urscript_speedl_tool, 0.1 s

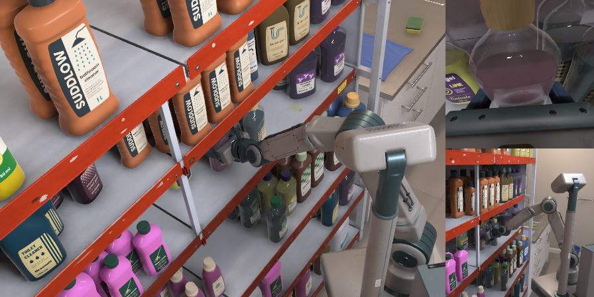R -171 1183 1178, -67 39 64, 69 -1 72, 80. Camera 2370, -9 71 70, 99 12 0

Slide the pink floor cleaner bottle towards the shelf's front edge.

speedl(in_tool([0.018, 0.004, -0.047, -0.02, 0.01, -0.03]), a=5)
rq_move(94)
